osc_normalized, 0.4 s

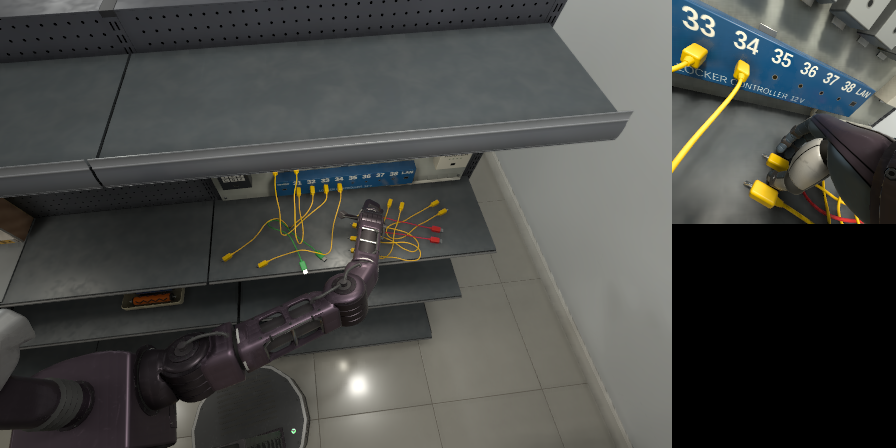R 443 -632 1068, 22 16 -96, 75 -66 7, 25, tips 13 20 104, 18 58 105, 3 58 105, -10 59 102, -23 60 92. Base. Camera -81 -396 2001, 48 -14 -87, -28 -96 -1

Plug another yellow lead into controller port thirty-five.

[0.004, 0.002, -0.020, 0.000, 0.000, 0.000, 0.42, 0.000, 0.015, 0.000, 0.000, -0.015, 0.000, 0.000, -0.013, 0.000, -0.001, -0.013, 0.000, 0.000, -0.016, 0.000, 0.000, 0.000, 0.000]
